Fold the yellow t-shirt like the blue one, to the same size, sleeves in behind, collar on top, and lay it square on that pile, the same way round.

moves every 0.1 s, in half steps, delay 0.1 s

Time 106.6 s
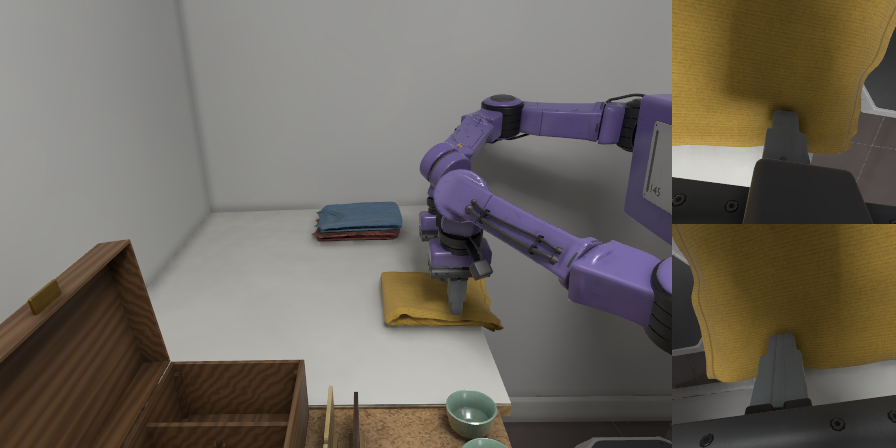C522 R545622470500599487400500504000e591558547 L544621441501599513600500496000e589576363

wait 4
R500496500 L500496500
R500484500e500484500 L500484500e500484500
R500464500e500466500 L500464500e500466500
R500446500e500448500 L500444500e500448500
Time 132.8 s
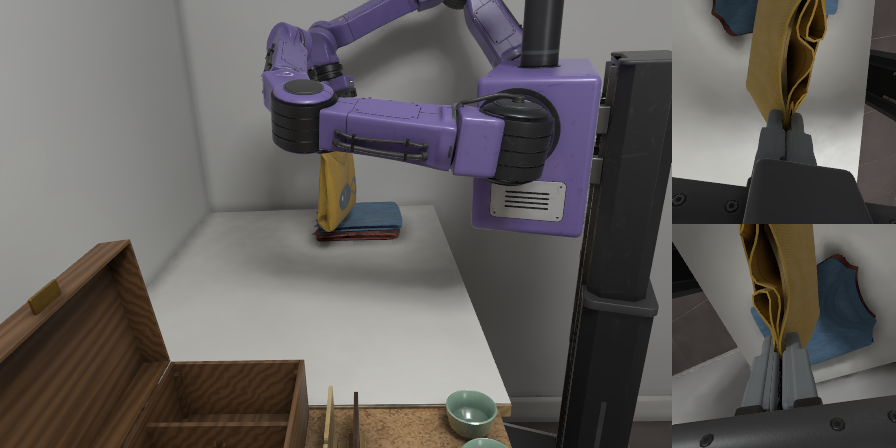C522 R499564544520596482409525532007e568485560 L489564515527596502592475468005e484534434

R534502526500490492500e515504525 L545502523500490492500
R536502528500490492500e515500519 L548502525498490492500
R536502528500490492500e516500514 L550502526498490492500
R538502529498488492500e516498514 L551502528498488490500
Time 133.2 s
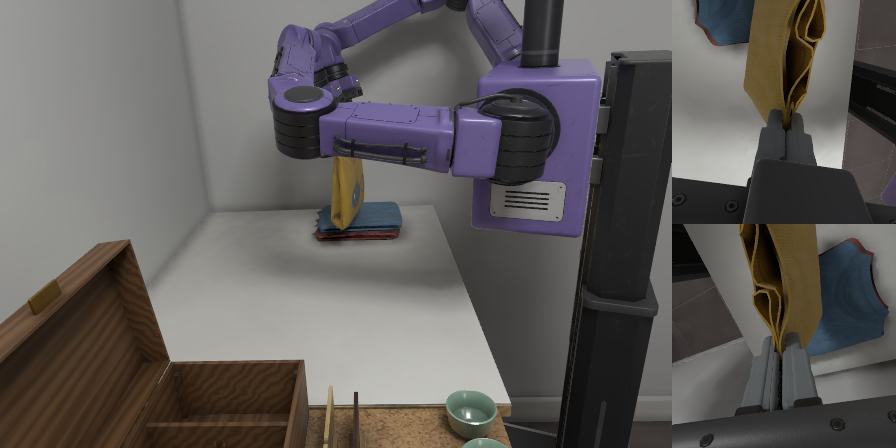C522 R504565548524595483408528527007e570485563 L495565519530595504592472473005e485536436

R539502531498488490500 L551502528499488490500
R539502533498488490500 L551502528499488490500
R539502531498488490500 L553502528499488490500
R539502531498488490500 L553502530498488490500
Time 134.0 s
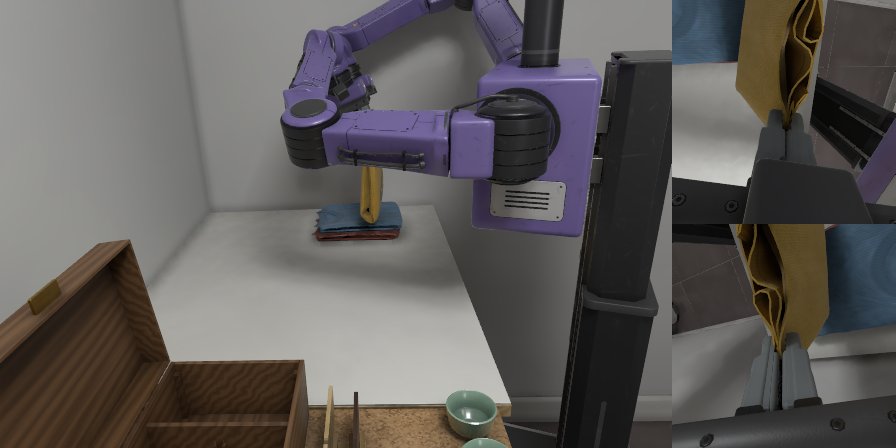C522 R516565558535592485408537515007e575485568 L511565528538592506592463485005e487542445

R536502528498488492500e513498503 L546502525500488492500
R536502528498488492500 L545502523500488492500
R532502527498490492500 L543502524498490492500
R531502525498490492500 L543502524498490492500
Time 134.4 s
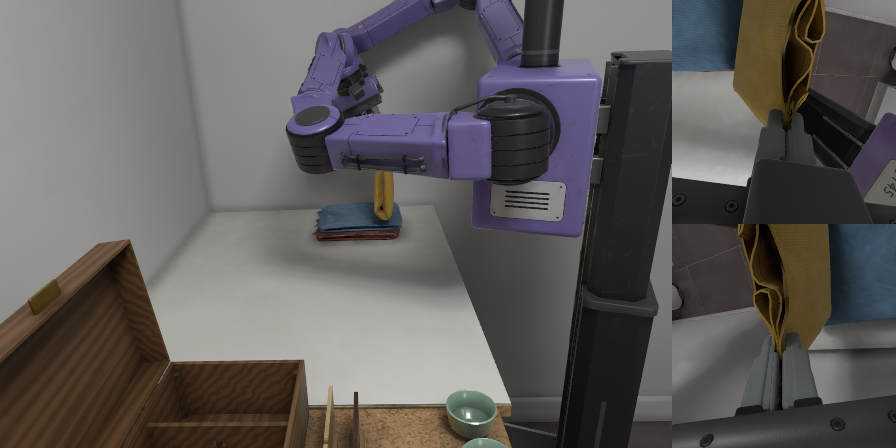C522 R522566563540591487409541508007e578485569 L520566533542590508591458492005e489546450

R531502523498490492500 L541502523498490492500
R529502524498490492500 L538502521499490494500
R528500522500492492500 L536502520500490494500
R526500520499492494500 L534500518500492494500
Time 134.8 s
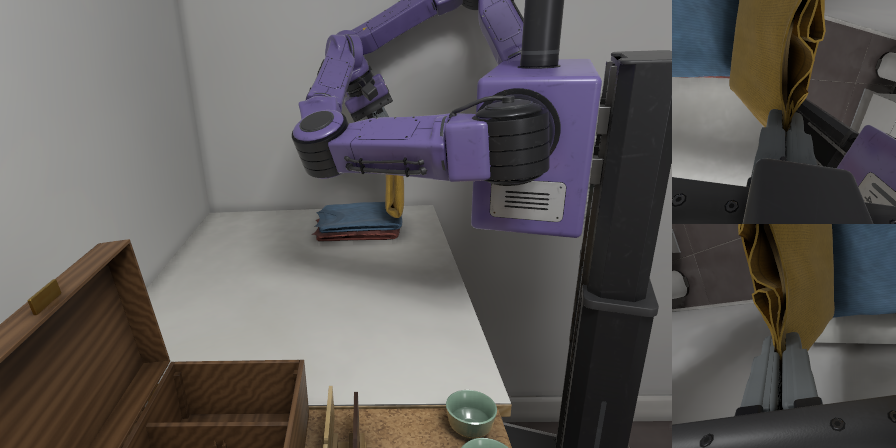C522 R527566567544589488411545503007e580485570 L526566536545589510589455497005e491549454

R519500516 L524500514
R510500508500496498500
R505500503
hold
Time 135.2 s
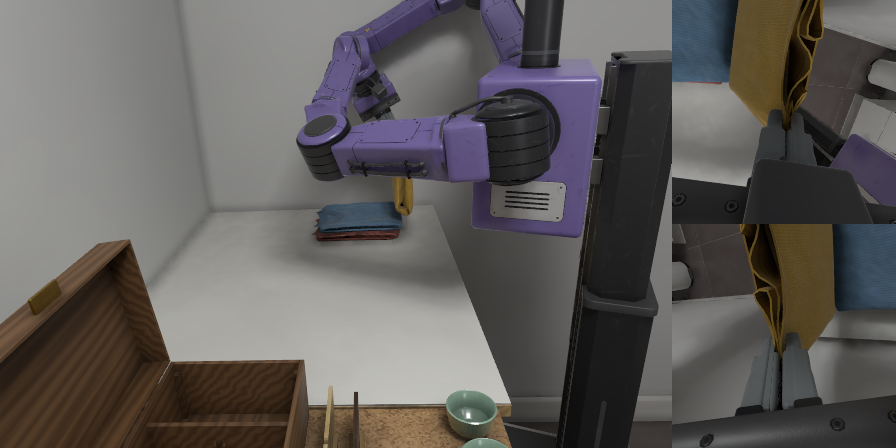C522 R530566570546588489411546500007e581485571 L530566539547588511588453500005e492550456

hold
hold
hold
hold
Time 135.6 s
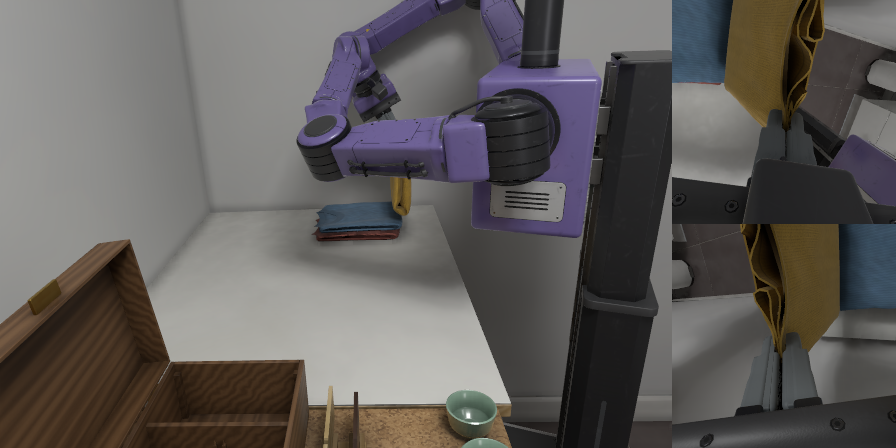C522 R530566570546588489411547500007e581485571 L530566539547588511588453500005e492550456

hold
hold
hold
R498510499 L498512499
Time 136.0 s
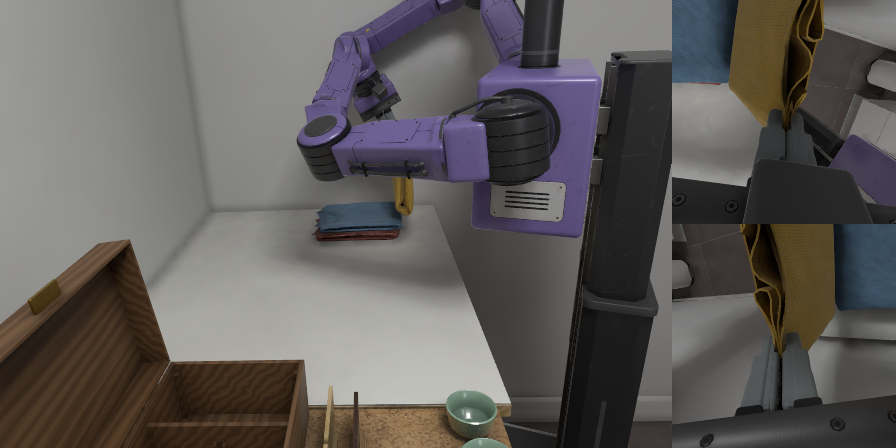C522 R530566570546588489412547500007e581485571 L530566539547588511588453500005e492550456

R493522498 L493522498
R489530497 L489530497
R485530498 L485530498
R483528498e475510500 L481528499498500500500
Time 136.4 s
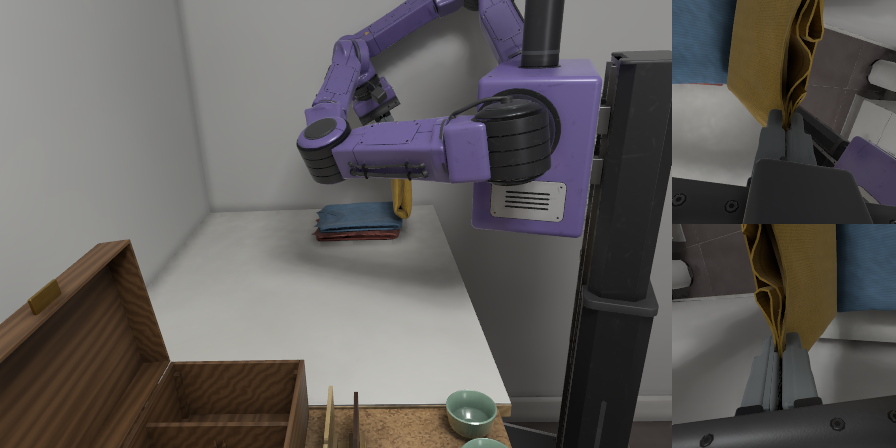C522 R529569569546588489412547500007e580485571 L529569538547588511588453500005e492552455

R479524499e473510499 L479524499
R473520501e470510497 L473520499
R467516500e468514498 L467518498
R461516500500500502500e466516496 L461516500500500502500
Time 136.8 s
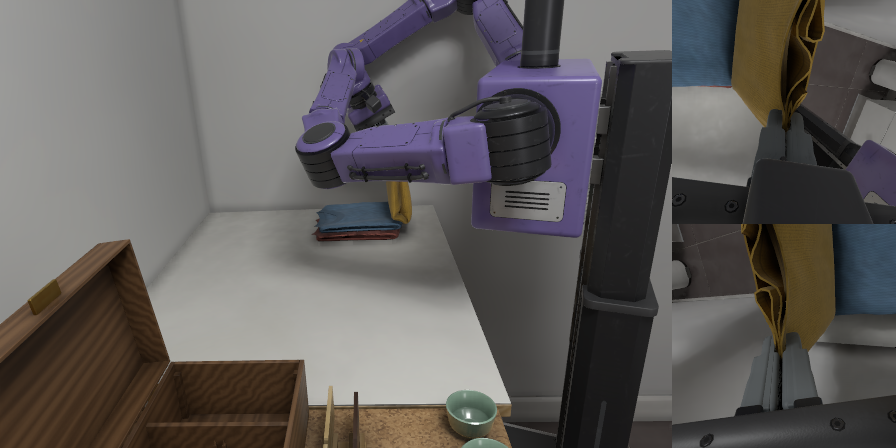C522 R526573569546588489412547500007e575487571 L526573538546588510588453500005e492553454

R457514501e464518497 L457514501
R454516499e462518495 L457514501
R455516501e460520496 L457516501500500502500
R457520501500500502500e462522495 L457520501
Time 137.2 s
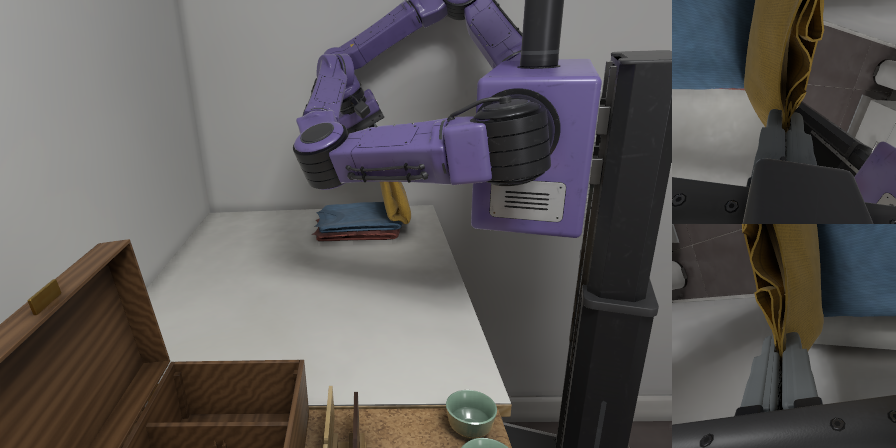C522 R520575569546588489411546500007e570490571 L519576538546588511589454500005e491553452

R461522500e464522497 L459520500
R471518499e475518498 L469516500
Re485510498
hold
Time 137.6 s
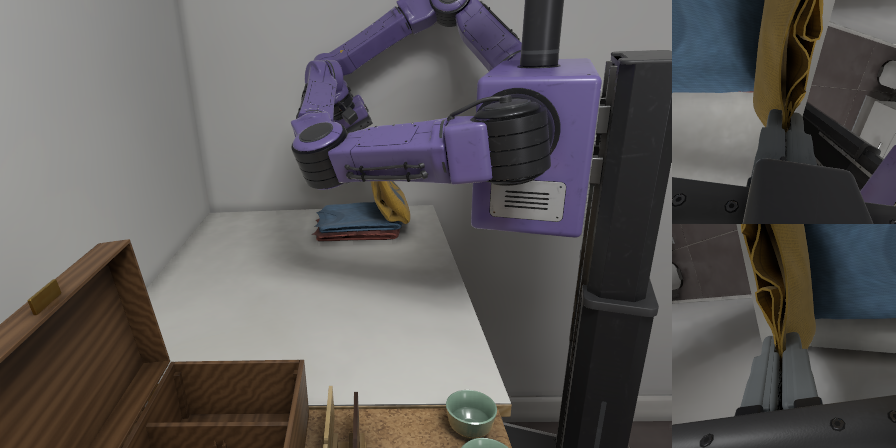C522 R513579569545588490411546500007e564493570 L513579538545589511589455500005e490552451

R500500500
hold
hold
R488510501 L487510499
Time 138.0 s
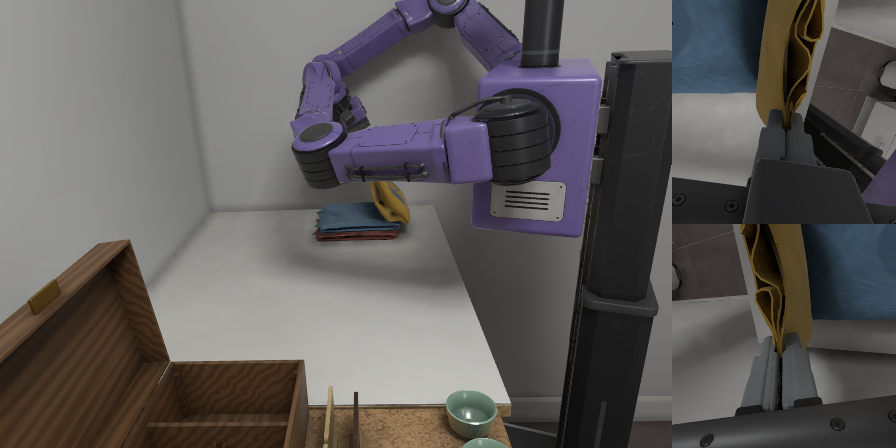C522 R512579569545589490411545500007e563494570 L512579538545589511589455500005e490552451

R475520500 L477520500
R467528500 L467530500
R461532500 L461534500
R461536500 L461536500
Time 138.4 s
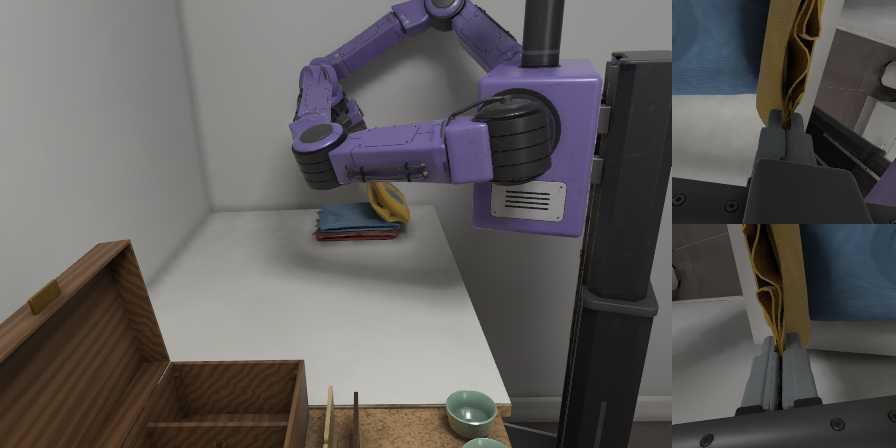C522 R510581569545589489411545500007e560496570 L510581538545589511589455500005e490553451

R463538499 L463536499
R465538499 L465538501
R467538500 L465538501
R467538500 L467538500
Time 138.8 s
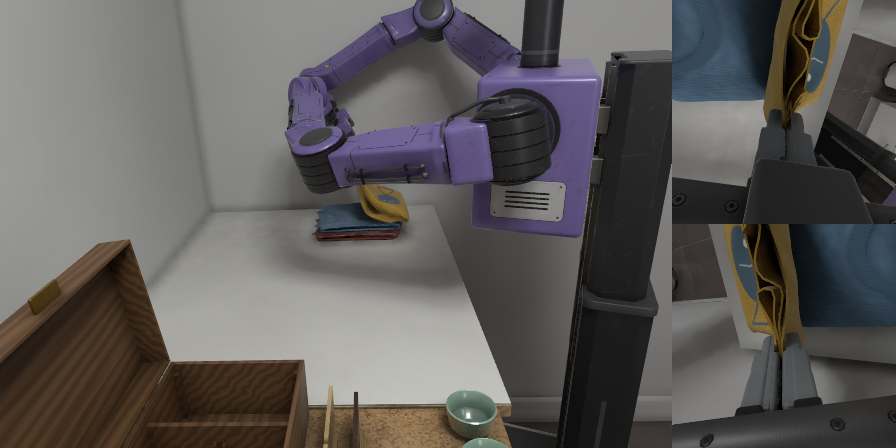C522 R504587569545589489411546500007e554502569 L504587538545589511589455500005e490554451

R469538500 L469538500
R471538499 L471538499
R473538499 L473538499
R475538500 L473536501
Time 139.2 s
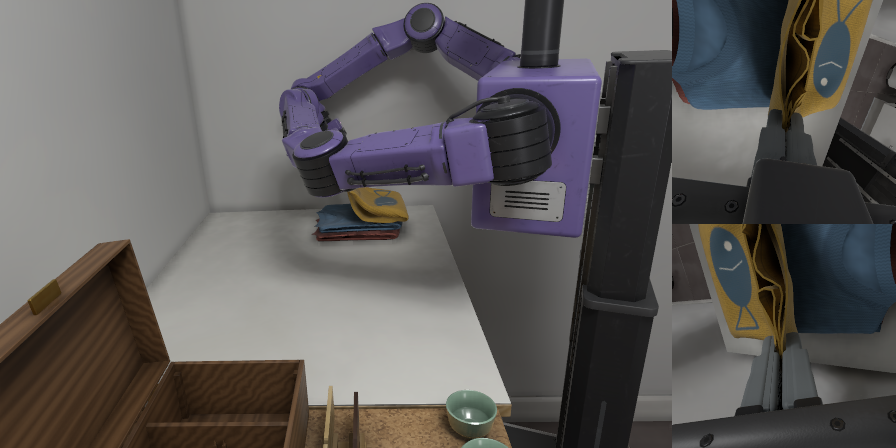C522 R498593569545589489411546500007e549508568 L498593538545589511589455500005e491556451

R475536500 L475536500
R478536502 L477536500
R477536500e476534488 L477536500
R479534499e479532489 L479534499
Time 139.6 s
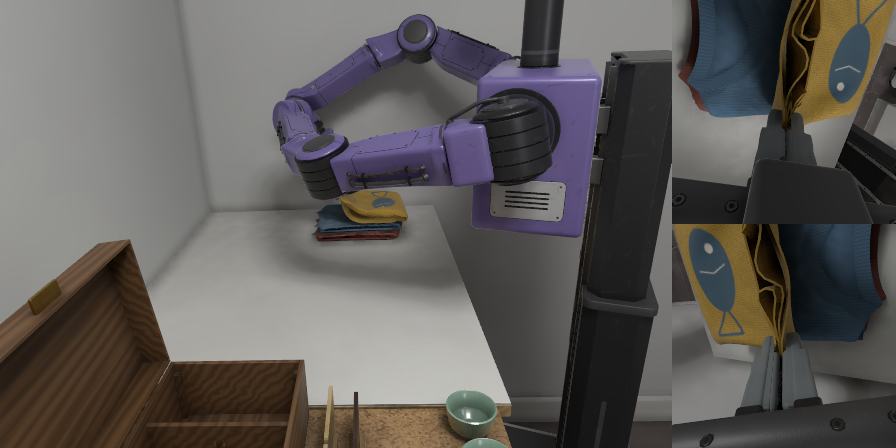C522 R494599569545589489411545500007e545514567 L494599538545589511589455500005e491557452

R481534499e479532489 L481534499
R482532501e483532492 L481532499
R484534500e483534492 L484534500
R485534500 L484532500
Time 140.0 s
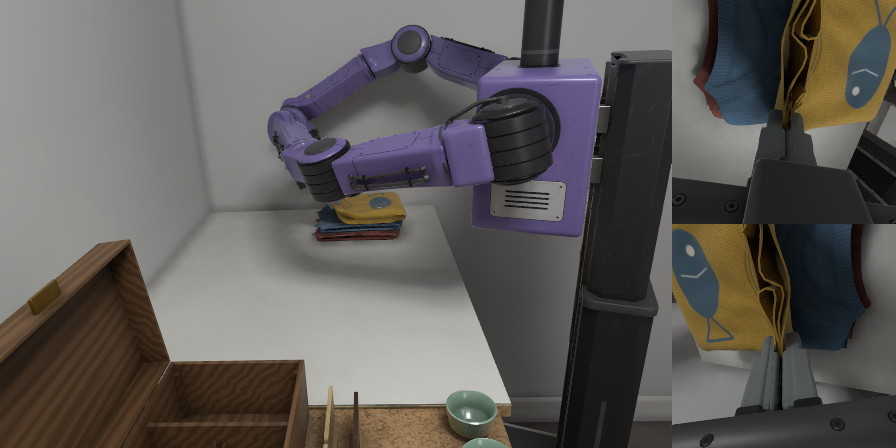C522 R491604569545589489411545500007e541519566 L491605538545589511589455500005e492559452

R485532500 L485530500
R490522501 L490522501
hold
hold
